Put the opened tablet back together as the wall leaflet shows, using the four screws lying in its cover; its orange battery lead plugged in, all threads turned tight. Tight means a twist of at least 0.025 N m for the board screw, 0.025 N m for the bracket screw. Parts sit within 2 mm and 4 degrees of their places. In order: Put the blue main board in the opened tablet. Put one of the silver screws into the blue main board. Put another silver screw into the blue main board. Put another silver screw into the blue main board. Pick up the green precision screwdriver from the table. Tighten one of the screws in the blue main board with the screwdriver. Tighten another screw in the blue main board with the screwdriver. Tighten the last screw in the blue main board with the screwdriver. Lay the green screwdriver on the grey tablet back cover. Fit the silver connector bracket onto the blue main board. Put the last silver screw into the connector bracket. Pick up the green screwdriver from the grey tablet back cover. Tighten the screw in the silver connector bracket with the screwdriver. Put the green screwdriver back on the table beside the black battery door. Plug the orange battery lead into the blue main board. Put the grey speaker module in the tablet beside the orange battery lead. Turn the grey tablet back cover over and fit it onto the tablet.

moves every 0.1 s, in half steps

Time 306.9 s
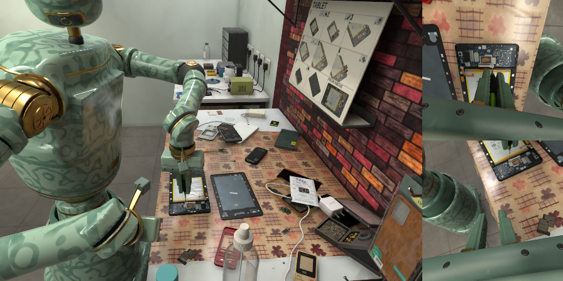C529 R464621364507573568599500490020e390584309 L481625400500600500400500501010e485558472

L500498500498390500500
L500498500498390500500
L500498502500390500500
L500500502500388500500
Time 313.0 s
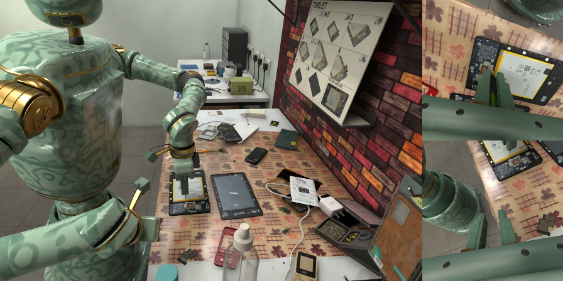C529 R464621364507573568599500490020e390584308 L481625400500600500482500598010e484566473

L500514502500506500500
L498514502500544500500
L498514502502586502500
L500514502502608502500
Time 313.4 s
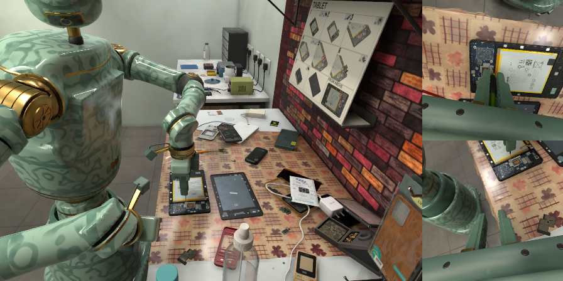C529 R464621364507573568599500490020e390584308 L481626400500600500512500599010e484568473

L500514502502612502500
L501514504502612502500
L500514502502614502500
L500514502502612502500
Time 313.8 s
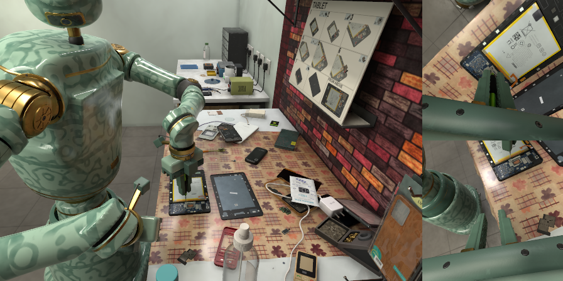C529 R464621364507573568599500490020e390584308 L481626401500600500580500560010e483573473

L498514502502612502500
L498514502500614502500
L498514502500606502500
L500514502502566502500
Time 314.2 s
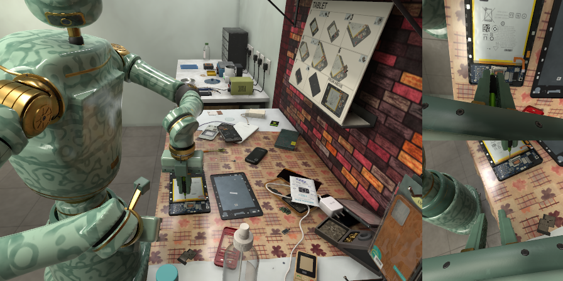C529 R464621364507573568599500490020e390584308 L481626401500600499599500487010e481578473

L500514502502528500500
hold
hold
L500504502
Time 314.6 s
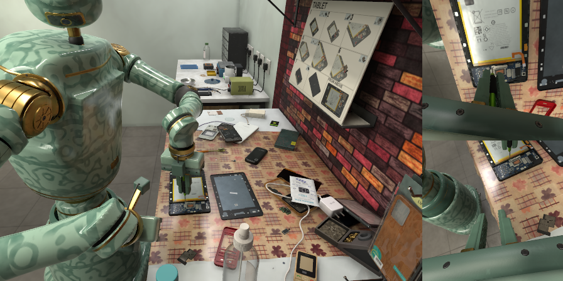C529 R464621364507573568599500490020e390584308 L481626401501600499597499476010e481579473

L500496502500494502500
L500494500500454500500
L502494498500410500500e506480497
L500496498498388500500
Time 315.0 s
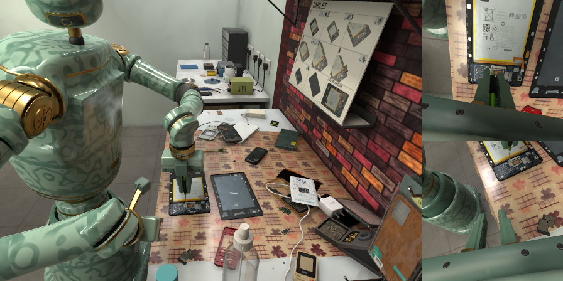C529 R464621364507573568599500490020e390584308 L482625400500600500600500508010e482576473

L500498498498382500500
L500498500500382498500
L498498500500384498500
L498498500498382500500
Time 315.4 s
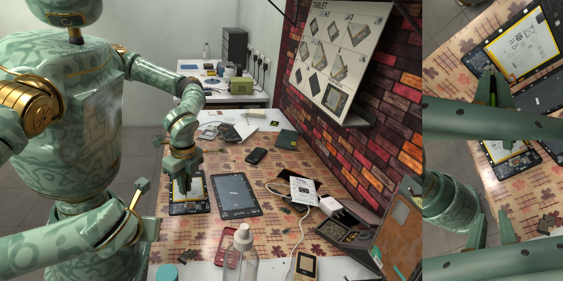C529 R464621364507573568599500490020e390584308 L482625400500600500560500580010e483570473

L500500500498392500500
L500502500500430500500
L498504500500474500500
L498510502
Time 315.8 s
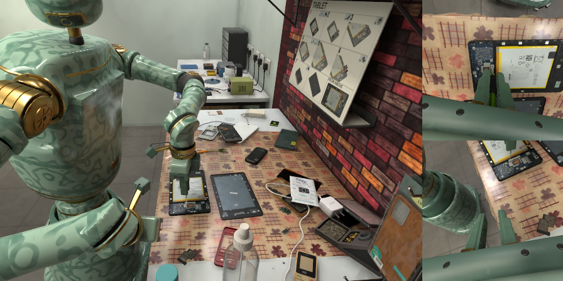C529 R464621364507573568599500490020e390584308 L482625400500600500512500599010e484567473

L501516504500508500500
L500514502500548500500
L500514502502590500500
R502500500 L500514502502612502500
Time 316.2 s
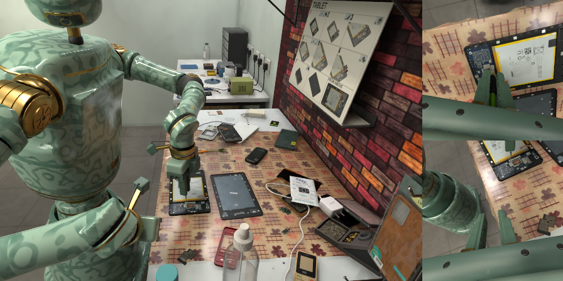C529 R464621364507573568599500490020e390584308 L482626400500600500542500591010e484569473

L500514502502620502500
L500514502502618502500
L500514502502620500500
L498514502502620502500
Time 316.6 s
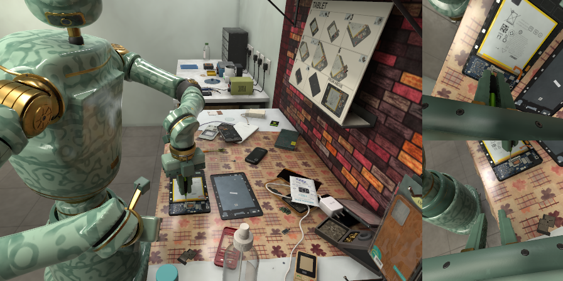C529 R464621364507573568599500490020e390584308 L482626400500600500596500528010e482574473

L498514502502612502500
L500514502502572502500
hold
hold
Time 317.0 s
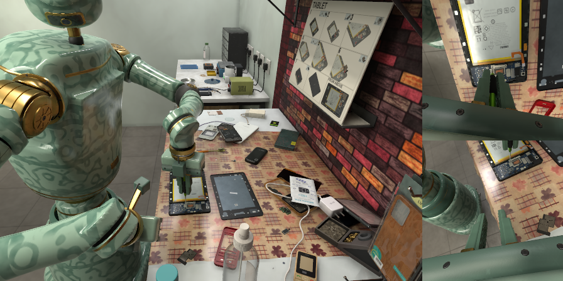C529 R464621364507573568599500490020e390584308 L482626400500600500597500476010e481577473

L501514504500502500500
hold
hold
R500500500500498502504 L500504502
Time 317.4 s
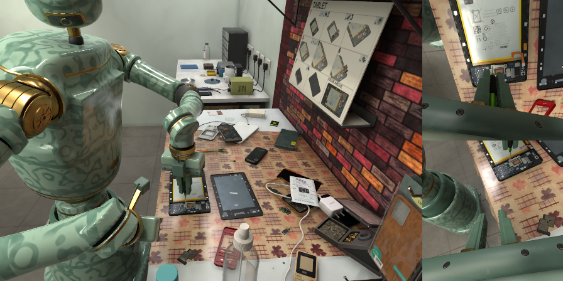C529 R464621364507573568599500490020e390584308 L482626400500600499597499476010e481578473

L500490502502498502500e500498498
R500498500500500500500 L500458510502482510500
R500498500 L499430520503460518500
L499440533504434528500
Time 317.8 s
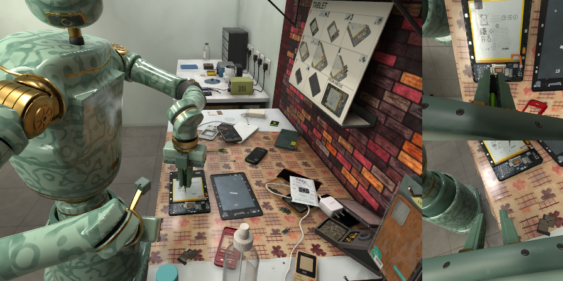C529 R464620364507573568600500490024e390583308 L482618402494600500599506490010e483572474

L500466536506414536500
L500480538504404540500
L502482538505402542500
L502482538505400542500
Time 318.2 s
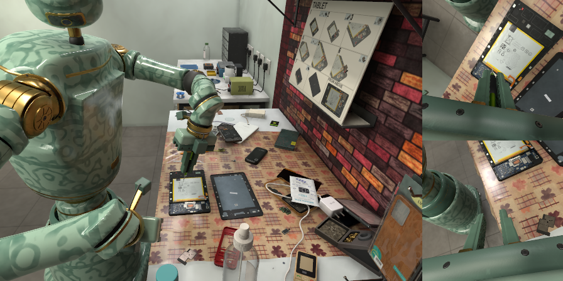C529 R464621364507573568600500490024e390584308 L482613410469595492580531552010e488567486

R501496508 L504482536507402541500
R517484544e535506500 L506482536507404541500
R536470581e567516503 L508482535507404541500
R547460602e591530514 L510482535505402542500
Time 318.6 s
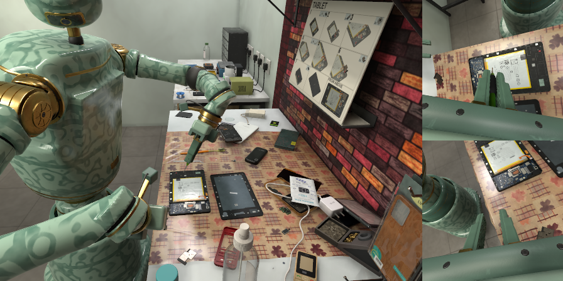C529 R468618372506573568600500491024e397585308 L484609417455584469514541590010e488568505

R547458604e602542528 L512484535504404540500
R548458606 L514482534506404539500
R548460608 L514484536507402541500
R548460606 L516484536504404540500
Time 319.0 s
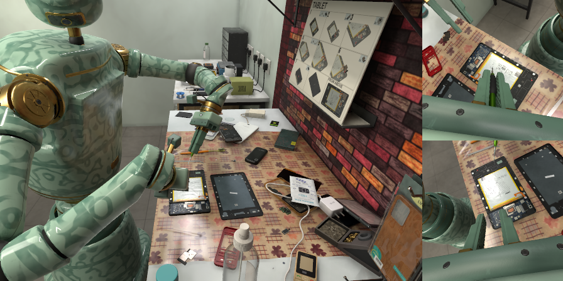C529 R478609394506573568600501491024e420593316 L487605425464574443442530576010e484569525

R548458606 L518484538504402540500
R545458604e609512573 L519484540506402539500
R546464606e603506583 L518486538506408539500e470464564
R539488605e581512586 L512492522502444526500e481474535
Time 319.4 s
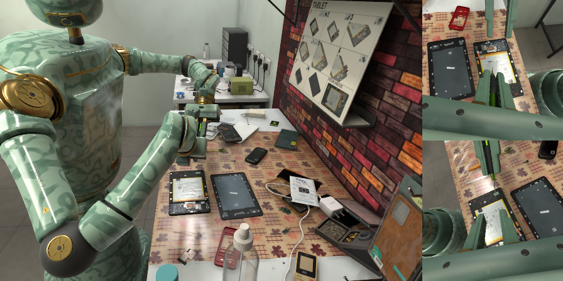C529 R488601416505573568600501491024e443596330 L491602433489570429402504519010e477565541

R530512598500502500500e558520582 L503496508500478510500
R517524568e528524560 L500500500
R506524538500500498500
R501516516500500498500
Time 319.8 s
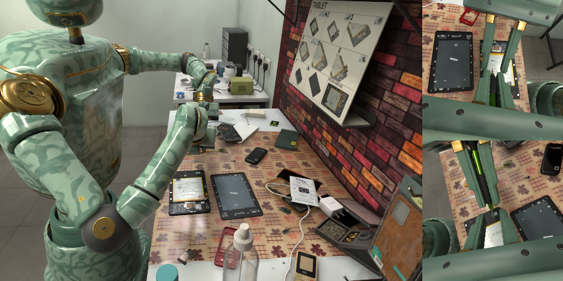C529 R492605431505573568600501491024e451599343 L492602434493570428400500509010e476563543

R500510510
hold
hold
hold
hold
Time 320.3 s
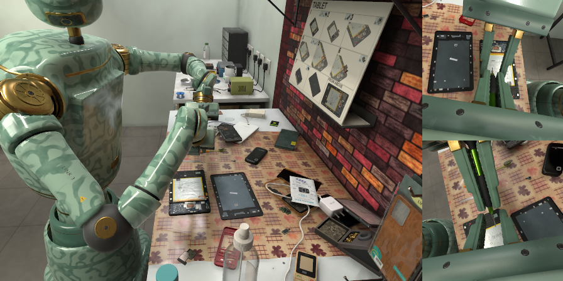C529 R492606432506573568600501491024e450600344 L491602434493570429400500510010e476563543

hold
R500500500500500500492
R502500500
R502500500500500500493
hold
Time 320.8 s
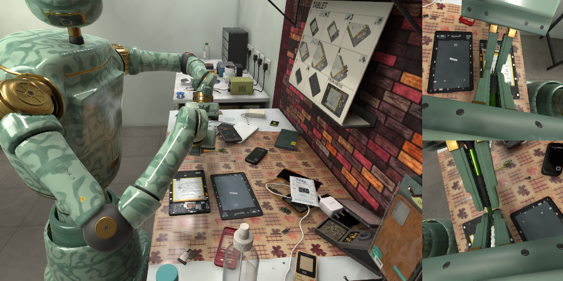C529 R493606432506573568600501491007e450600344 L491602434493570429400500510010e476563543

R498498500500500500497
hold
R498498500500500500497
R500500500
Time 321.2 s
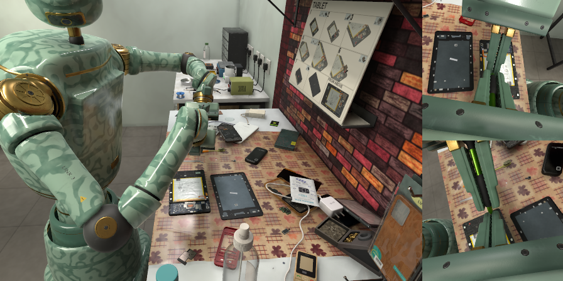C529 R493606432506573568600501491001e451600344 L491602434493570428400500510010e476563543

L498500500500500500520
hold
hold
R498498500 L500498500
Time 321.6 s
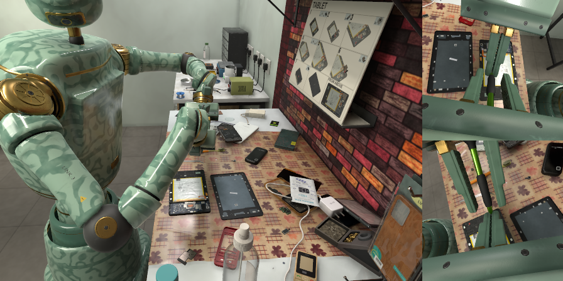C529 R493606432506573568600501491001e451600344 L491602434493570428400500510030e476563543

hold
hold
hold
L500490510
L500476524
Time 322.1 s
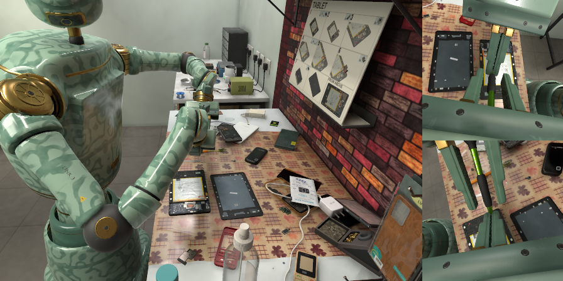C529 R493606432506573568600501491001e451600344 L492601435493570429400500510030e476563544

L501454546
L504436564
L506426572
R502502500496502501500 L504424574
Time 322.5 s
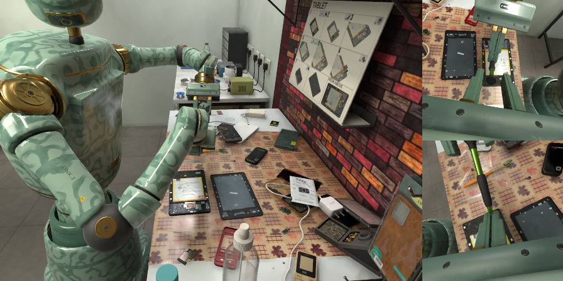C529 R493606432506574568600501491001e451600344 L493588448493570429400500509030e469557553

R517514495481512505500 L503432568
R533526491463522510500 L503446554
R542532487452526514500 L503468532
R542532485450528514500
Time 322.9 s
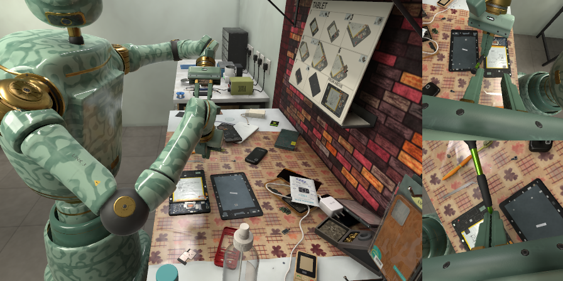C529 R500612431507589544597505475001e459592347 L494578458493570429400500509030e462552559

R542530483450528514500
R540528483450528514500
R540526483450528514500
R536522486456524513500
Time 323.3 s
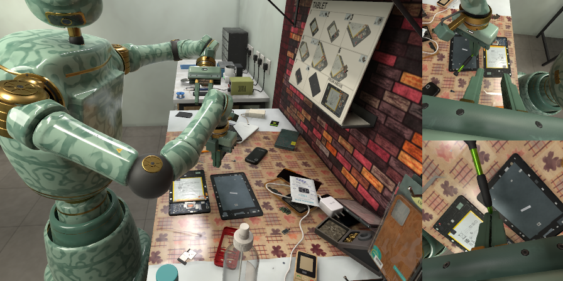C529 R508618427502600509589502455001e471579358 L494579458493570429400500509030e462552559

R523512490471516509500
hold
hold
hold
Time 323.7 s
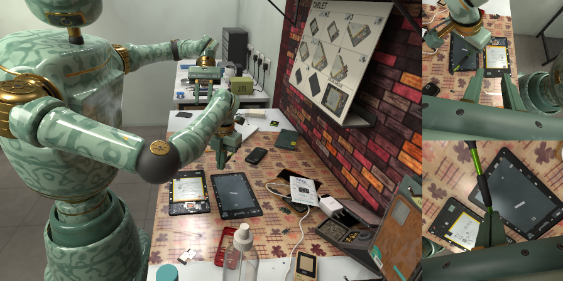C529 R510619426499600500587501450001e474574364 L494578458493570429400500510030e462552559

hold
hold
B500501503
B499503511
B497507522
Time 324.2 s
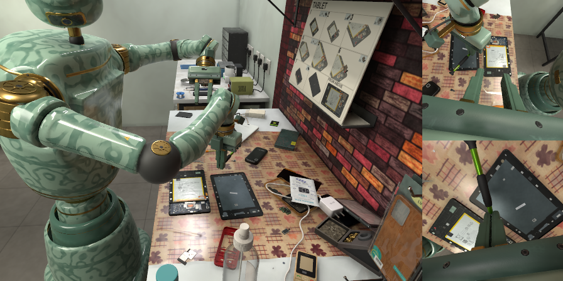C529 R510620428499600501588501452001e474574366 L494579459494570429400500508030e461552561

B495511535
B493514546
B491516556
L498498500 B490519564
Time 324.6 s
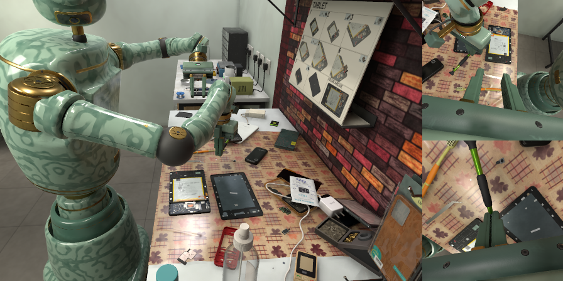C529 R508620451499600500593501463001e481574384 L488579479503570428400500496030e443552576

B489521571
B488523576
B488523579
B488524581
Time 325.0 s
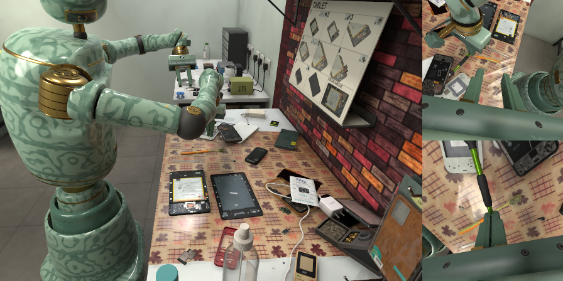C529 R499620488499600500599501484001e487574417 L473578512519570431403500474030e408552596

B488523578
B488522576
B489521571
B490520565
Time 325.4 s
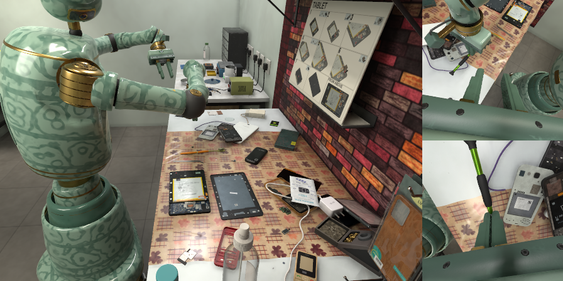C529 R481619523499600500600501507001e485574451 L451578540534570437412500453030e369552608

B491517557
B493514547
B495511536
R502500498 B497508525
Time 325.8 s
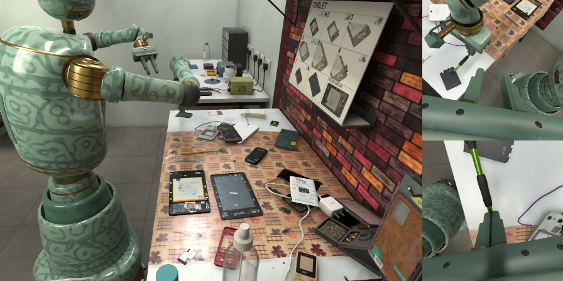C529 R466619543499600500598501521001e480574472 L433578556542570442419500441030e342552611

B498503512
hold
hold
hold
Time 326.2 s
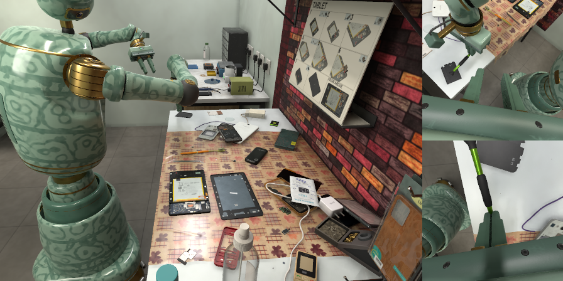C529 R464620545499600500597501523001e479574475 L431578557543570443421500439030e338552611

hold
hold
hold
R507530495
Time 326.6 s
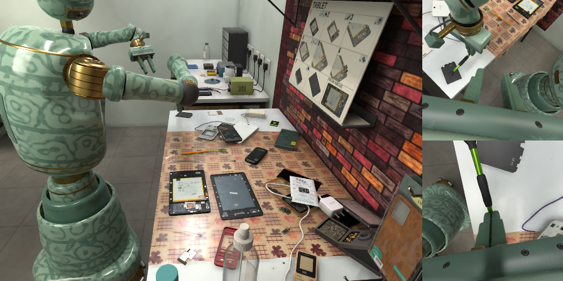C529 R464620546499600500597501523001e479574475 L431578557543570443421500439030e338552611

R513560494500502498500
R513564492
R509550494
R504534497
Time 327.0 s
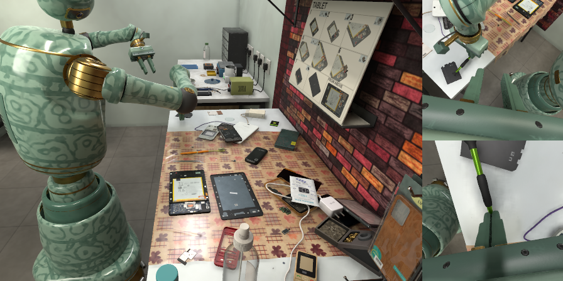C529 R466631544500600500598500522001e478581473 L431578557543570443421500439030e338552611

R500524500
R500514500
R500510498
hold
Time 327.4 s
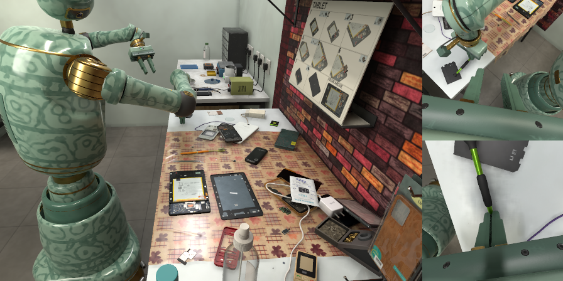C529 R466636545500600500598500522001e477584473 L431578557543570443421500439030e338552611

hold
hold
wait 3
R498498498
hold
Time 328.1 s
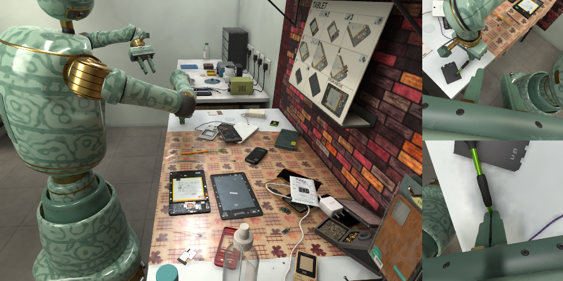C529 R466636544500600500598500522001e477584472 L431578557543570443421500439030e338552611

hold
hold
R500498500500500500511
R500500500
hold
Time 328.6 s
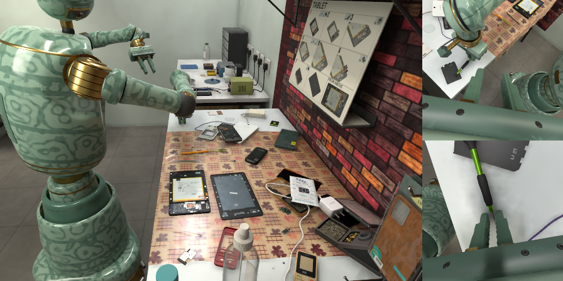C529 R466636544500600500598500522012e477584472 L431578557543570443421500439030e338552611

hold
hold
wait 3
R500488498 L497552494522492521470
R500472498 L494604491541484542500
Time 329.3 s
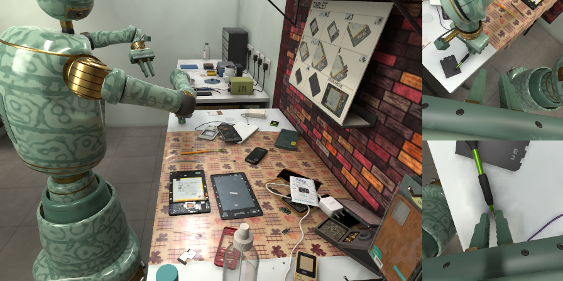C529 R466634544500600500598500522012e477584472 L430586557538579452423498437007e341552611

R503444495 L494624489551480551500
R505426491500496500500 L492620491553478552500
R506434485494476499500 L491616493555478550500
R507456481486456500500 L491606493552480546500
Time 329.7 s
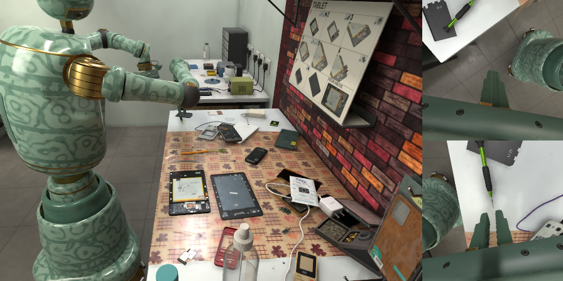C529 R467621542501600497594500533012e481575472 L428612555509599490434498425000e364548607

R510472476482444499500e502480510 L493566497533488529500
R512476474482440499500e501484508 L496522499
R512474472482438499500e503482504 L496500501502498502500
R512478472482442499500e505480503
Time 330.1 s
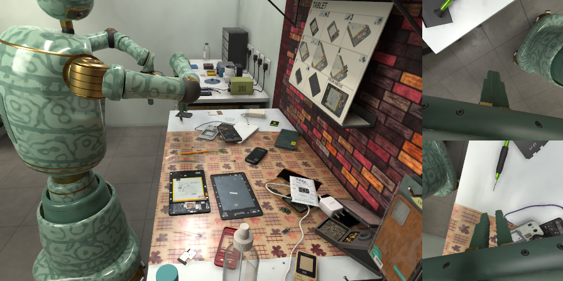C529 R470616536506599485571506570012e481571473 L428617555500600500437500422000e376546603

R509486482488464498500e502488502
Re500494502
R498498498
R498500498
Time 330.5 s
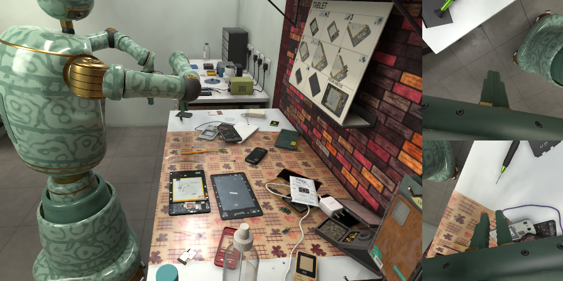C529 R471615535508598482563509577012e482569474 L428617555500600500437500422000e376546603

hold
B500498494
B500494484
B500489472
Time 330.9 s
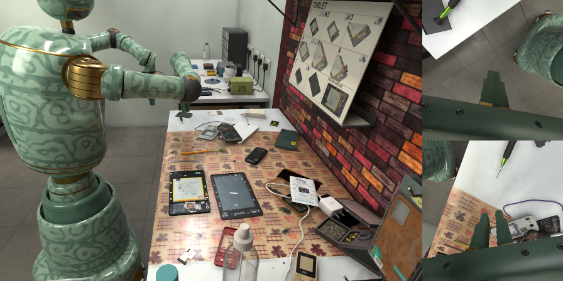C529 R473615530508598482566509575012e482569471 L431617552500600500435500424000e379546602

B500484461
B500480450
B500476441
B500473433
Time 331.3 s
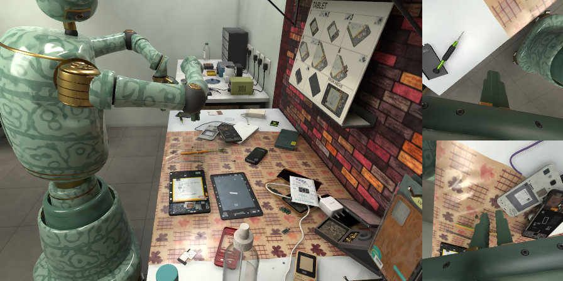C529 R487615505505598481577509564012e486569447 L448617532500600500424500435000e402546591

B499471428
B499470423
B499469421
B499468420
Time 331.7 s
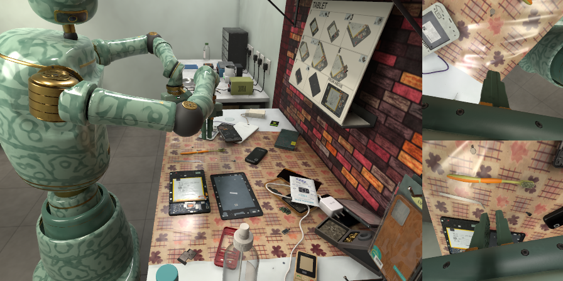C529 R499615464500598480589509545012e485569408 L467617499500600500411500454000e435546568

B499468421
B499469423
B499471428
B500474435
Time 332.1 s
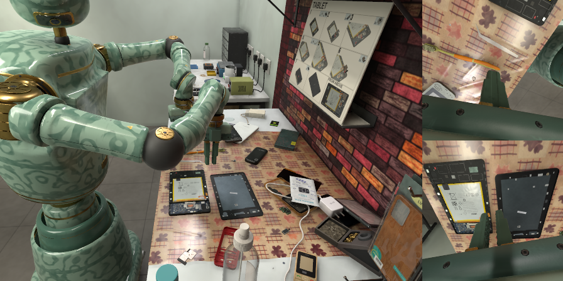C529 R501615422496598481597509524012e475570371 L478617464500600500403500475000e462546537

B500477441
B500481451
B500485462
B500489473
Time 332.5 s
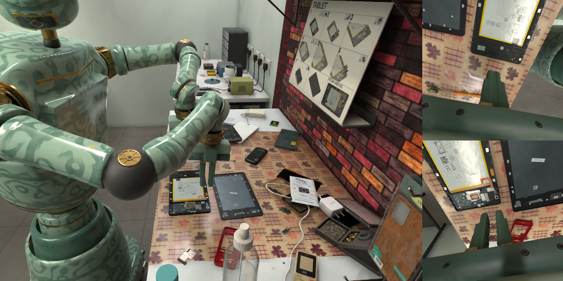C529 R498615397494598482599509511012e464570348 L481617441500600500401500488000e476546514

B500494485
hold
hold
hold
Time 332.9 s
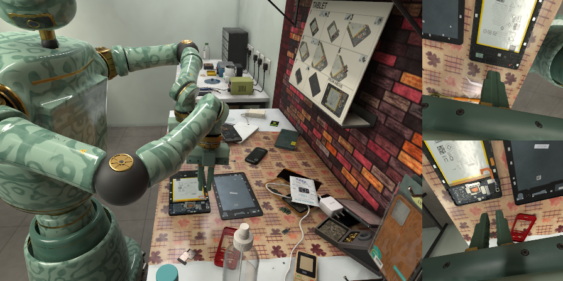C529 R497615395493598482599509509012e462570344 L481617439500600500401500489000e478546510

hold
hold
hold
hold
R498524511 L499532496
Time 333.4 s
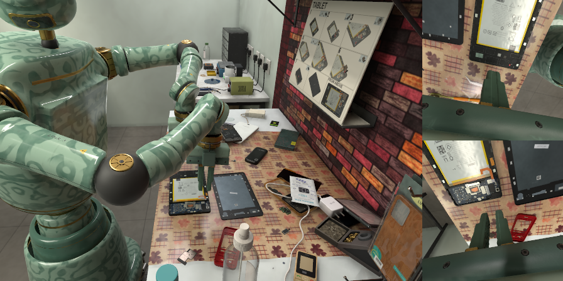C529 R497615395493598482599509509012e462569344 L481617439500600500401500489000e478546510

R495548521500498500500 L498566490500498500500
R496556523 L498584488
R497544519500498500500 L500576490500498500500
R496532515 L499554494
